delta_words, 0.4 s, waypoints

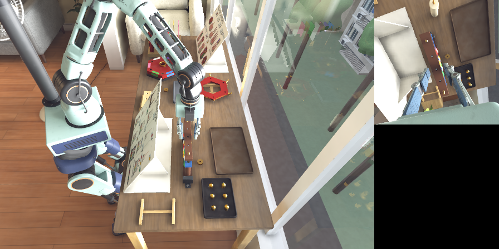R 19 721 580, -1 100 -1, 100 1 0, 44. Base. Camera 921, 2 75 66, 100 -2 0

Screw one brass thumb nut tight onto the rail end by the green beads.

R right 25 up 29 near 1 tipnear 5 cw 13 tipleft 3 close 5 B500500500
